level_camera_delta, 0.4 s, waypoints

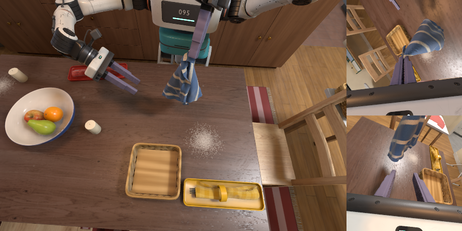R -143 526 377, 76 62 -21, -6 -26 -96, 50. L 66 344 363, -23 83 -51, 42 56 72, 3. Base. Camera 754, 2 90 43, 100 -2 0

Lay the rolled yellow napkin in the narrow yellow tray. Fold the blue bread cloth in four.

R500500500 L499502502503518496503 B500500500
